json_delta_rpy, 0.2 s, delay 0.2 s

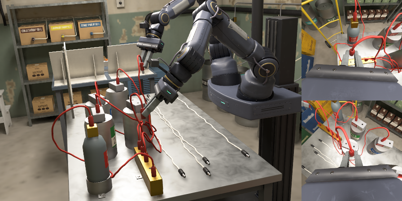R 551 45 1151, 49 33 -81, 64 -76 7, 15. L 637 429 1074, 69 -12 -72, -18 -98 -1, 15. Base. Camera 851 1438 1447, -21 -93 -31, -97 25 -7

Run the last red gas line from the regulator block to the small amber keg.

{"right": {"position": {"x": 12.5, "y": 22.1, "z": -23.3}, "rotation": {"roll": 2.5, "pitch": -1.3, "yaw": -1.5}, "grip": 0.00}, "left": {"position": {"x": -6.3, "y": -0.2, "z": -45.8}, "grip": 0.00}}
